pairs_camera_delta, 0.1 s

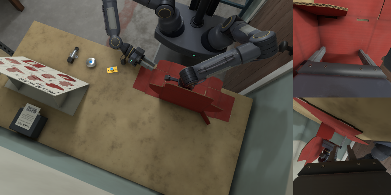R 29 -165 1069, 84 53 12, 30 -63 72, 30. L 180 -32 1080, -1 25 97, 36 -90 24, 109. Base. Camera 1049, 1 -26 -97

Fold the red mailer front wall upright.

R: position x=+9 y=-45 z=+17 rotation rx=-16.3 ry=-6.5 rz=+1.7 | L: position x=+1 y=+3 z=+8 rotation rx=+0.0 ry=-0.1 rz=-0.5 grip=+1 | base forward=+0 left=+0 turn_left=+0.0
